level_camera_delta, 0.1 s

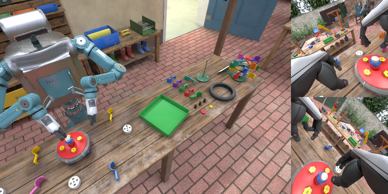R -480 723 437, 0 100 0, 72 0 -69, 34, tips 15 23 124, 23 71 125, 6 72 125. L -350 740 532, -27 95 -14, -47 0 88, 20, tips 15 -22 125, 15 -71 126, 6 -43 74. Base. Camera 946, -3 72 69, 100 4 0

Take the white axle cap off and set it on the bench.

R501514500500500500501t500500500i500500500m500500500 L500514500500500500501t500500500i499499500m500500500 B500500500
